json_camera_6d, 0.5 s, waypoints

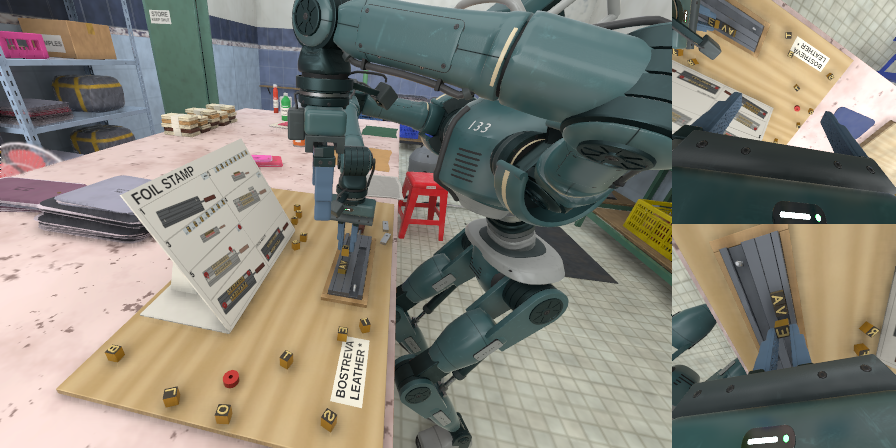R 26 51 732, -7 88 47, -98 -15 14, 17. L -22 -46 438, -6 87 48, 9 49 -87, 110. Base. Camera 480, 6 -87 -48
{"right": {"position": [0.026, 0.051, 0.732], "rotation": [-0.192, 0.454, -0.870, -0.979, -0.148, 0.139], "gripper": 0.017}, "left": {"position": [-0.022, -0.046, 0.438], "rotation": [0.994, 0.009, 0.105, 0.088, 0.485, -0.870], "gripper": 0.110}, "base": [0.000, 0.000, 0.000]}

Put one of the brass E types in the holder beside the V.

{"right": {"position": [0.023, 0.075, 0.748], "rotation": [-0.182, 0.465, -0.866, -0.981, -0.142, 0.130], "gripper": 0.009}, "left": {"position": [-0.022, -0.046, 0.438], "rotation": [0.994, 0.009, 0.106, 0.088, 0.485, -0.870], "gripper": 0.110}, "base": [0.000, 0.000, 0.000]}
